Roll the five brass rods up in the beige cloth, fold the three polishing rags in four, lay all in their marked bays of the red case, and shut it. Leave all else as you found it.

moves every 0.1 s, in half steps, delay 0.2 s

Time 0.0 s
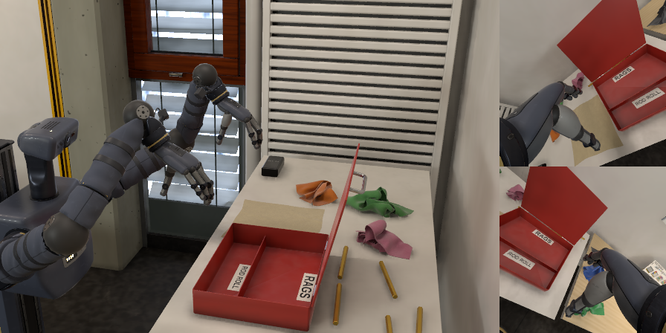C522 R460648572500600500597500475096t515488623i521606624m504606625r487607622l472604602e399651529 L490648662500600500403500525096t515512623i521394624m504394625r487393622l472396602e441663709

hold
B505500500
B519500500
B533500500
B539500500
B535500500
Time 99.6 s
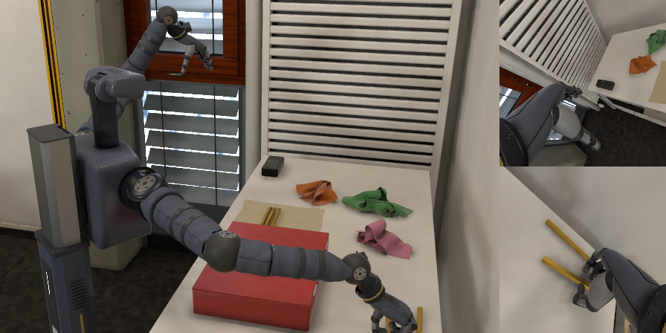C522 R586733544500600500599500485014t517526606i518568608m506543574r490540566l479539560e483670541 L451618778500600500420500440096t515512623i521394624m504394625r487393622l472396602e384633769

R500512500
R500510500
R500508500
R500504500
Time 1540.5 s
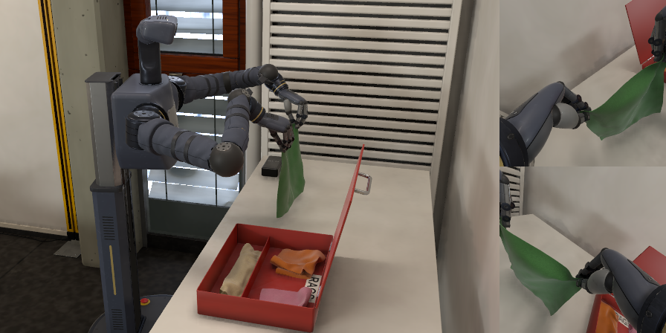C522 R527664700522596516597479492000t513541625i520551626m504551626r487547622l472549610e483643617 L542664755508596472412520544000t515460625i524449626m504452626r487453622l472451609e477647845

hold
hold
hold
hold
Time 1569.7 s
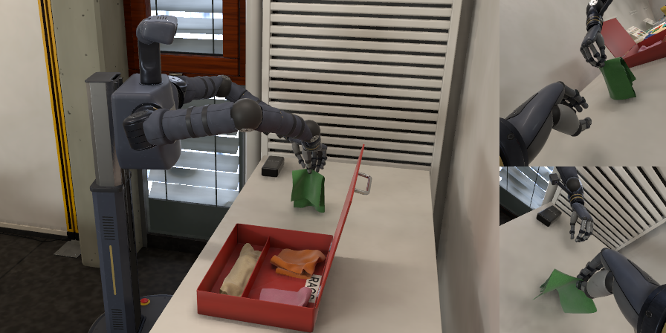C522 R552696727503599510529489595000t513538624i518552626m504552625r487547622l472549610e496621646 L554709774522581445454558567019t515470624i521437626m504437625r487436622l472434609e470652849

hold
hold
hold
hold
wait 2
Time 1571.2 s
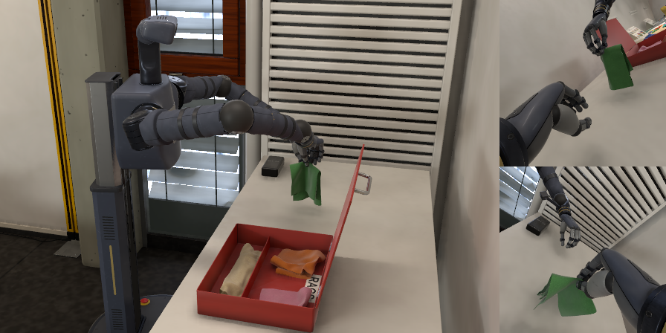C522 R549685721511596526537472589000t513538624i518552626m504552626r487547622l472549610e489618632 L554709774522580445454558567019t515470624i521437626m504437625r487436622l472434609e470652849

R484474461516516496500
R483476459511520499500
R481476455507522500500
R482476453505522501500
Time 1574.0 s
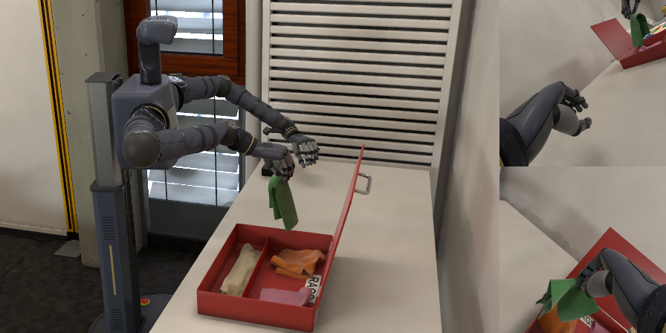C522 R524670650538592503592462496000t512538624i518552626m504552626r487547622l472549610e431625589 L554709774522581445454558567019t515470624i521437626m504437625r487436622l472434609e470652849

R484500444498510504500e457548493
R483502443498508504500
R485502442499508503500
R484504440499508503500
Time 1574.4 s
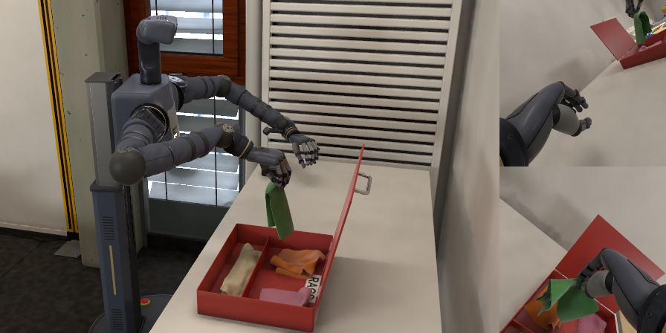C522 R521670638535594498593465489000t512538624i518552626m504552626r487547622l472549610e422636586 L554709774522581445454558567019t515470624i521437626m504437625r487436622l472434609e471652849

R484504440499508505500
R484506444499510505500
R485506446499510503500e465518504
R486508448499508503500e469518506
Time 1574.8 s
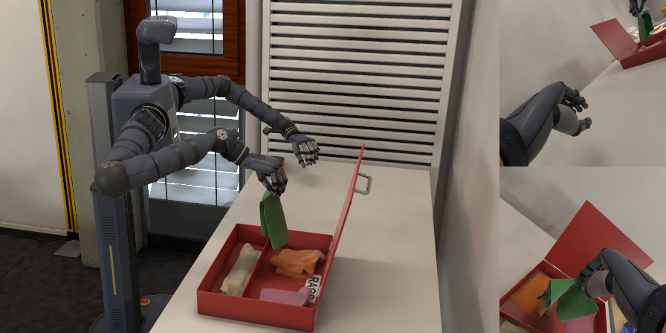C522 R517671624532595496593468483000t512538624i518552626m504552626r487547622l472549610e412645587 L554709774522581445454558567019t515470624i521437626m504437625r487436622l472434609e470652849

R487508452498508504500
R490506458498508504500
R493514463500506507500 L500500500
R494526465502504508500
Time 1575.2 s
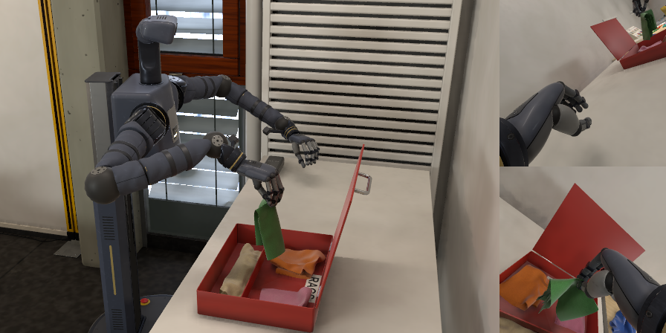C522 R514672613530595493593470477000t512538624i518552626m504552626r487547622l472549610e406650588 L554709774522581445454558567019t515470624i521437626m504437625r487436622l472434609e470652849

R494538469502502508500
R495550471502500508500
R496550477501500506500
R497540483500500504500
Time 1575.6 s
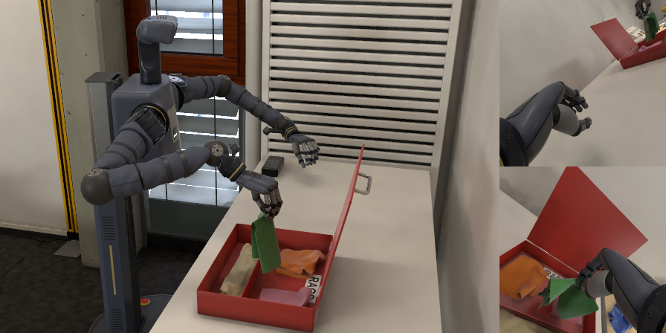C522 R512679606524597494594476475000t512538624i518552626m504552626r487547622l472549610e403651588 L554709774522581445454558567019t515470624i521437626m504437625r487436622l472434609e471652849

R499524489500500504500
R500510496501500502500
hold
hold
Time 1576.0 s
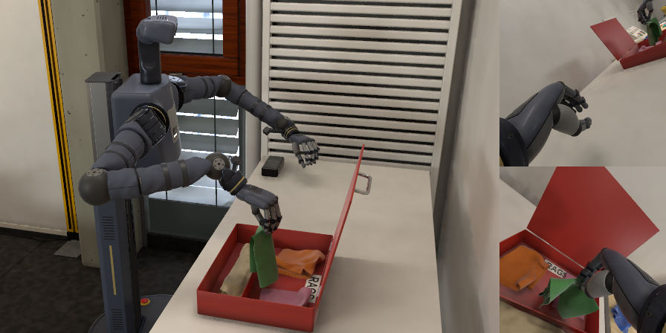C522 R512687602520598495594479475000t512538624i518552626m504552626r487547622l472549610e401651589 L554709774522581445454558567019t515470624i521437626m504437625r487436622l472434609e470652849

hold
hold
hold
hold
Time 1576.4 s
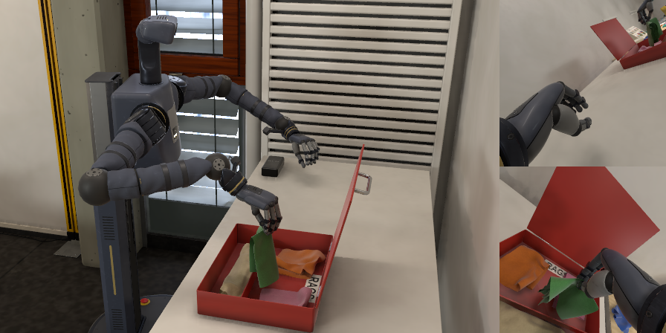C522 R512687602520598495594479475000t512538624i518552626m504552626r487547622l472549610e401651589 L554709774522581445454558567019t515470624i521437626m504437625r487436622l472434609e470652849

hold
hold
hold
hold
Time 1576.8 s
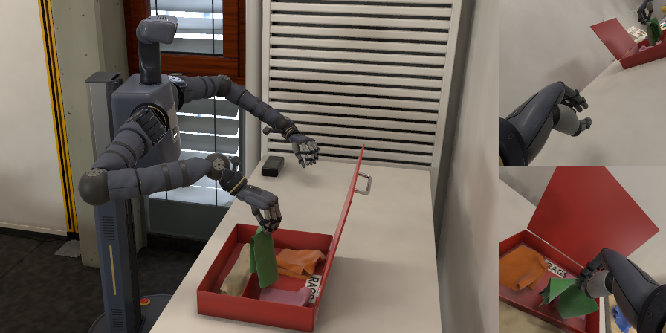C522 R512687603520598495594479475000t512538624i518552626m504552626r487547622l472549610e401651589 L554709774522581445454558567019t515470624i521437626m504437625r487436622l472434609e470652849

hold
hold
hold
hold
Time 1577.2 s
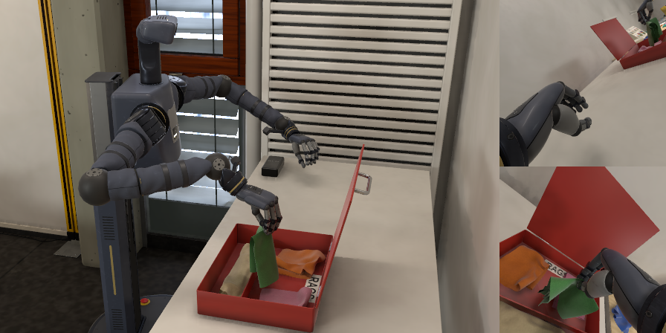C522 R512687603520598495594479475000t512538624i518552626m504552626r487547622l472549610e401651589 L554709774522581445454558567019t515470624i521437626m504437625r487436622l472434609e470652849

hold
hold
hold
hold
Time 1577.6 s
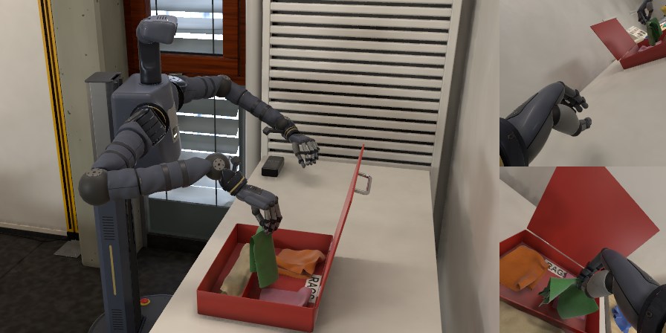C522 R512687603520598495594479475000t512538624i518552626m504552626r487547622l472549610e401651589 L554709774522581445454558567019t515470624i521437626m504437625r487436622l472434609e470652849

hold
hold
R497504502
R492508502501500502500e495512503
R490512503500500504500
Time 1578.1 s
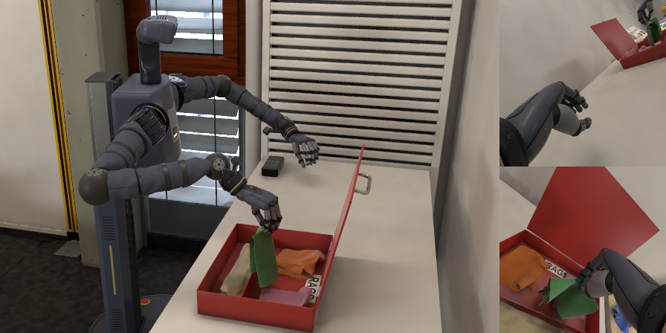C522 R512687603520598495594479475000t512538624i518552626m504552626r487547622l472549610e401651589 L554709774522581445454558567019t515470624i521437626m504437625r487436622l472434609e470652849

R490516503501500506500
R492518502
R494518501502500503500
R494518501501500506500
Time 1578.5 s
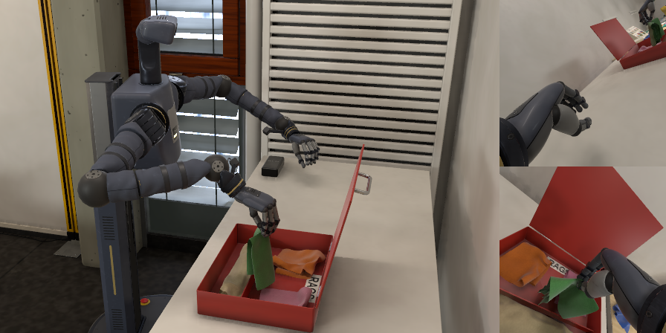C522 R510690603518598495595482475000t512538624i518552626m504552626r487547622l472549610e401653589 L554709774522581445454558567019t515470624i521437626m504437625r487436622l472434609e470652849

R497518499501500506500
R502518499500500504500
R504518500500500504500
R508516498502500503500
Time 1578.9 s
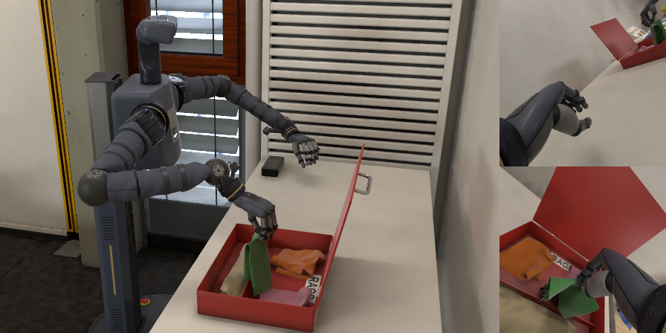C522 R509694603514599496596485475000t512538624i518552626m504552626r487547622l472549610e401652589 L554709774522581445454558567019t515470624i521437626m504437625r487436622l472434609e470652849

R510518497502500503500e518478495
R510518497500500504500
R511516499
R511514499501500502500
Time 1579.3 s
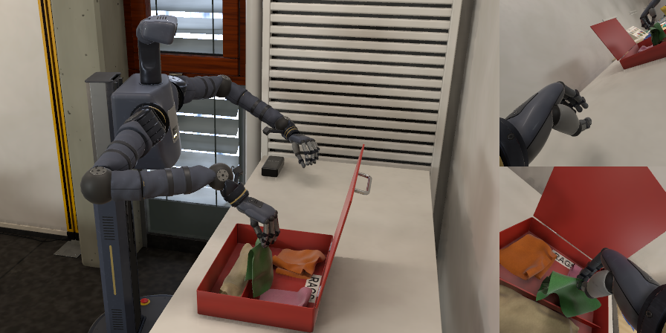C522 R510698603511599497596488475000t512538624i518552626m504552626r487547622l472549610e404649588 L554709774522581445454558567019t515470624i521437626m504437625r487436622l472434609e470652849

R510516497
R508512498
R506508499
hold
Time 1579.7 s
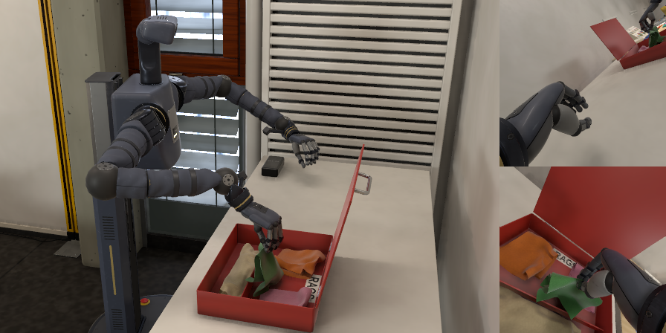C522 R512701602509600498596491474000t512538624i518552626m504552626r487547622l472549610e407646587 L554709774522581445454558567019t515470624i521437626m504437625r487436622l472434609e470652849

R502500499
hold
hold
hold
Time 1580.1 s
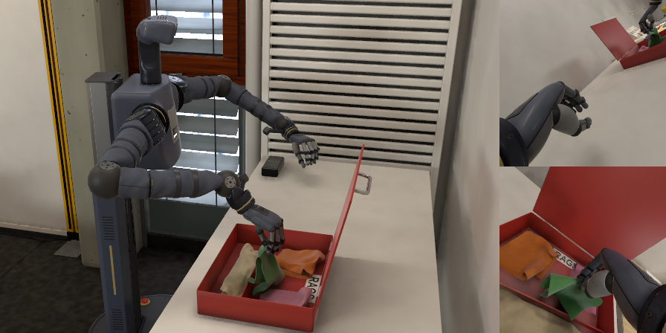C522 R513702602509600498596490475000t512538624i518552626m504552626r487547622l472549610e408646587 L554709774522581445454558567019t515470624i521437626m504437625r487436622l472434609e470652849

hold
hold
hold
hold
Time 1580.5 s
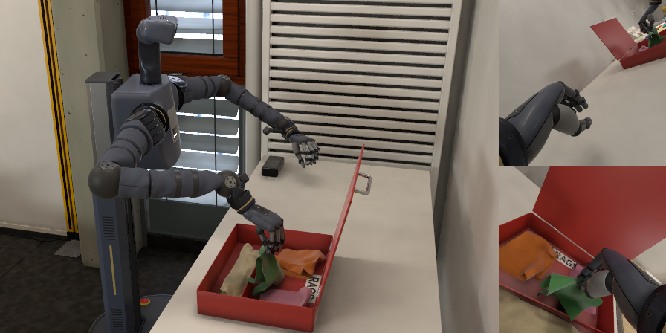C522 R514702602509600498596490474000t512538624i518552626m504552626r487547622l472549610e408646587 L554709774522581445454558567019t515470624i521437626m504437625r487436622l472434609e470652849

hold
hold
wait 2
R500500500501500502500
hold
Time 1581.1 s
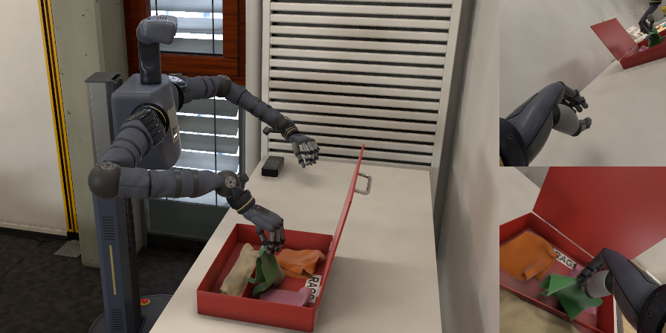C522 R514702602509600498596490474000t512538624i518552626m504552626r487547622l472549610e408646587 L554709774522581445454558567019t515470624i521437626m504437625r487436622l472434609e470652849

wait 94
R502502499
R506506499
R511512499
R512514498
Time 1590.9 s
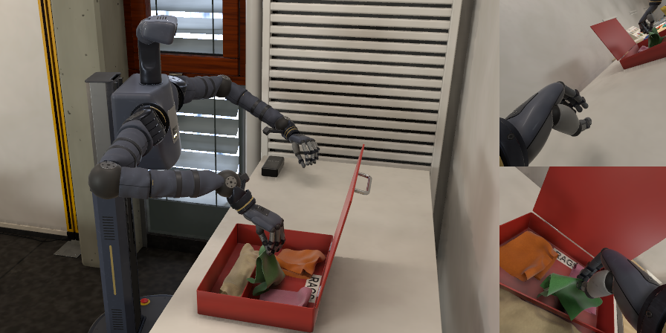C522 R514703602509600498596491474000t512538624i518552626m504552626r487547622l472549610e409646587 L554709774522581445454558567019t515470624i521437626m504437625r487436622l472434609e470652849

R513516495
R514516497
R514516497
R514514497499500498500
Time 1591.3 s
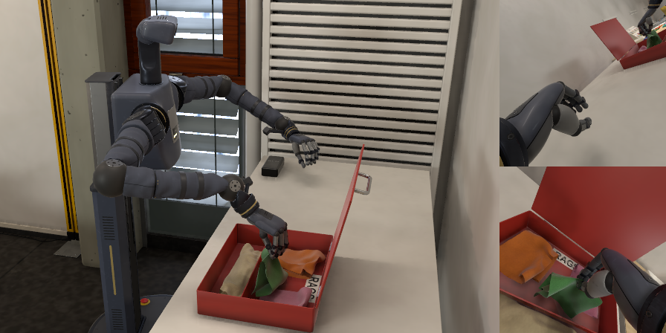C522 R516706601508600498596491475000t512538624i518552626m504552626r487547622l472549610e412644586 L554709774522581445454558567019t515470624i521437626m504437625r487436622l472434609e470652849

R514514497
R513514495
R514514497
R514516497499502498500
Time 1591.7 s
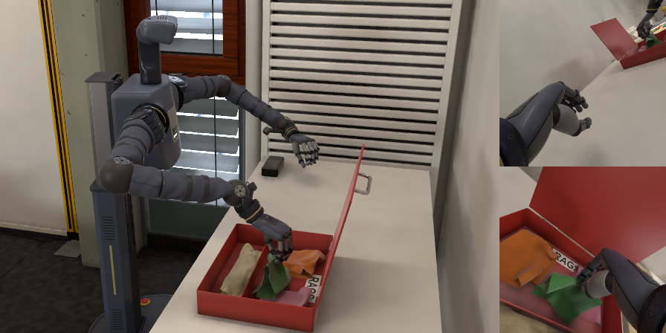C522 R520709601509600498596491475000t512538624i518552626m504552626r487547622l472549610e417642586 L554709774522581445454558567019t515470624i521437626m504437625r487436622l472434609e470652849

R514516497
R512514498
R510510497
R508508498501500497500
